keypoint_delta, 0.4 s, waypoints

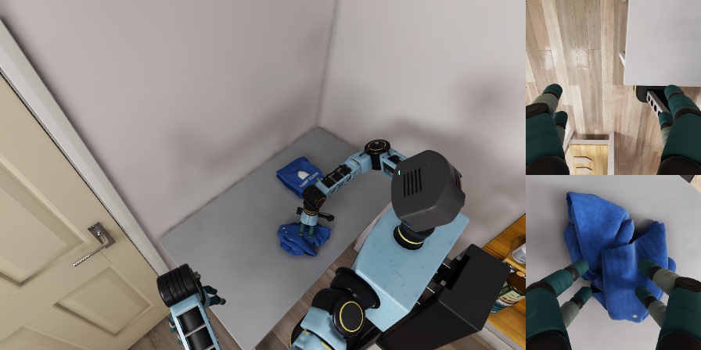R 170 1061 608, 0 100 0, -30 0 -95, 54, tips 19 -35 131, 19 35 131, -19 35 131, -19 -35 131. L -183 812 208, 0 100 0, 72 0 70, 112, tips 19 66 131, 19 -66 131, -19 -66 131, -19 66 131. Base. Camera 1146, -1 76 65, 100 2 0

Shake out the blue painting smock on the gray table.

R496536501502499505500499496t500499500i500500500m500500500r500500500 L500500500500500500500500500 B500500500
